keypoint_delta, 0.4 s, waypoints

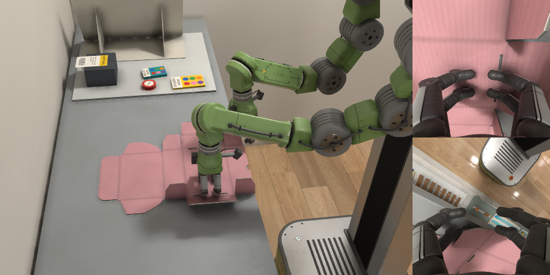R 123 986 1206, 7 99 -8, 69 -10 -72, 48, tips 18 -32 131, 18 32 130, -18 32 131, -18 -31 131. L 9 987 976, -1 100 0, 11 0 -99, 20, tips 18 18 130, 18 -18 130, -18 -18 130, -18 18 130. Base. Camera 987, 0 63 77, 100 0 0

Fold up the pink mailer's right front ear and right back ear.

R495460469499502500504499492t500500500i500500501m500500500r500500500 L502513499504501492503501507t500502502i500495505m500498502r500501501 B500500500
